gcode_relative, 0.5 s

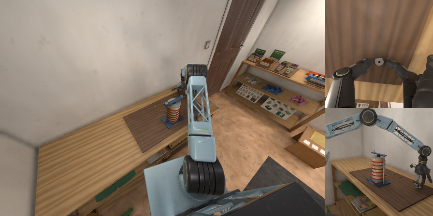R 874 -317 44, -1 0 -100, 93 38 -1, 38, tips 0 -32 176, 30 125 157, 0 30 178, -30 122 159. Head -17 48. Camera 16 180 884, 64 -20 -74, -29 -96 0

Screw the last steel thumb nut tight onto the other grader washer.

G91 G1 X0.2 Y0.1 Z-5.6 A0.0 B0.0 C0.0 S33.2
M100 (thumb) 0.0 3.9 -0.1
M100 (middle) 0.0 -3.9 -0.1
